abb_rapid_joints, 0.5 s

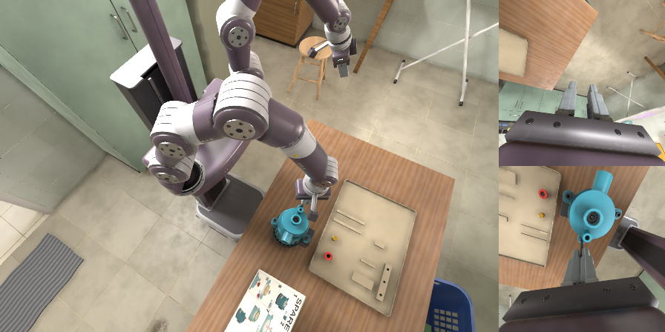R joints -23 23 23 98 0 35 -97, 418 -35 284, 0 1 -100, -86 -50 -1, 5. L joints 42 -8 20 123 -1 20 -20, 328 430 420, 32 30 -90, -38 91 16, 24. Torso joints 815. Base. Camera 395 -318 1004, -25 37 -89, 86 51 -3
T_ROB_R: MoveAbsJ [-23.1,23.2,23.5,97.9,0.4,34.9,-97.4], vmax, fine, tool0;
T_ROB_R: g_MoveTo 5.2;
T_ROB_L: MoveAbsJ [41.7,-8.3,19.5,122.7,-0.9,20.1,-20.0], vmax, fine, tool0;
T_ROB_L: g_MoveTo 23.7;
Set_torso [815.3];
Set_base [0.0,0.0,0.0];

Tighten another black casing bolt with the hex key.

T_ROB_R: MoveAbsJ [-23.2,23.2,23.8,97.6,0.3,34.9,-133.9], vmax, fine, tool0;
T_ROB_R: g_MoveTo 0.0;
Set_base [0.1,0.1,0.0];
